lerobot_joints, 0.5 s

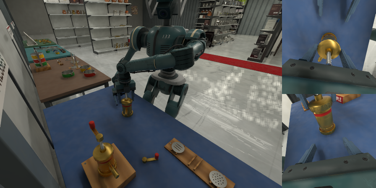R joints -3 40 -30 114 -109 35 -46, 383 -84 28, 41 78 -47, 89 -46 0, 84. L joints 92 14 -107 94 -89 74 -40, 429 6 110, 1 0 -100, -87 50 0, 70. Torso joints 398. Base. Camera 849 497 545, -64 -57 -52, -66 75 -1
{"right_j1.pos": -2.7, "right_j2.pos": 40.5, "right_j3.pos": -30.3, "right_j4.pos": 114.1, "right_j5.pos": -108.7, "right_j6.pos": 35.4, "right_j7.pos": -45.5, "right_grip.pos": 77, "left_j1.pos": 92.4, "left_j2.pos": 13.9, "left_j3.pos": -106.5, "left_j4.pos": 93.8, "left_j5.pos": -89.0, "left_j6.pos": 74.0, "left_j7.pos": -40.3, "left_grip.pos": 63, "t1.pos": 398.2, "forward.pos": 0.0, "left.pos": 0.0, "turn_left.pos": 0.0}

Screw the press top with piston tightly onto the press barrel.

{"right_j1.pos": -2.7, "right_j2.pos": 40.4, "right_j3.pos": -30.3, "right_j4.pos": 114.1, "right_j5.pos": -108.7, "right_j6.pos": 35.5, "right_j7.pos": -45.5, "right_grip.pos": 77, "left_j1.pos": 91.4, "left_j2.pos": 14.0, "left_j3.pos": -105.8, "left_j4.pos": 93.2, "left_j5.pos": -89.6, "left_j6.pos": 75.1, "left_j7.pos": -103.5, "left_grip.pos": 56, "t1.pos": 398.0, "forward.pos": -0.1, "left.pos": 0.0, "turn_left.pos": 0.0}
